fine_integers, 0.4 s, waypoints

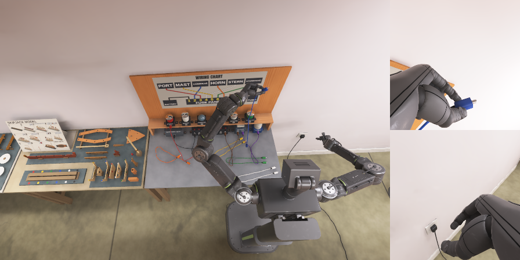R 539 -474 96, 49 32 -81, 37 -92 -14, 12, tips 13 22 105, 13 57 106, 5 36 62, -9 33 56, -18 33 50. L 463 115 781, 0 -99 -17, -100 0 0, 3, tips 12 -27 104, 13 -48 105, 6 -37 52, -9 -36 47, -18 -35 43. Base. Camera -172 394 1538, 50 5 -87, -2 -100 -6
53929,-47397,9645,-27355,-4725,-8205,1165,1280,2216,10482,1279,5665,10570,514,3617,6209,-858,3340,5567,-1821,3250,4990,46264,11502,78084,13313,-13366,11221,277,1233,-2725,10428,1337,-4775,10537,581,-3749,5250,-890,-3626,4663,-1825,-3515,4288,0,0,0

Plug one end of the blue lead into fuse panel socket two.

53926,-47419,9638,-27360,-4726,-8205,1184,1297,2220,10485,1271,5633,10567,508,3629,6179,-865,3341,5567,-1796,3242,4984,46269,11485,78087,13314,-13370,11221,0,1543,-4919,9565,1726,-2703,9548,577,-3753,5328,-910,-3649,4625,-1786,-3512,4293,9,-2,-2
